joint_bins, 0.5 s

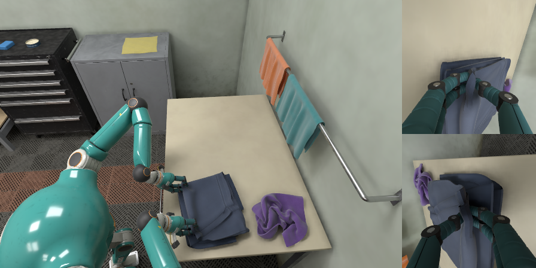R joints 129 64 -83 141 60 -91 -72, 485 -99 860, 66 0 -75, -75 1 -66, 2, tips 0 -13 146, 12 6 147, -12 8 147. L joints 144 63 -100 140 -120 81 113, 488 97 861, 67 -1 -74, 74 0 67, 3, tips 0 14 146, 12 -6 147, -12 -6 147. Torso joints 302. Base. Camera 426 -437 1802, 18 65 -74, 96 -27 0

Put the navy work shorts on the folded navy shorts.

130 131 135 115 158 137 111 67 128 94 139 128 161 136 128 159 135 130 132 133 115 159 117 106 67 128 161 138 128 95 135 128 96 135 128 128 128 128
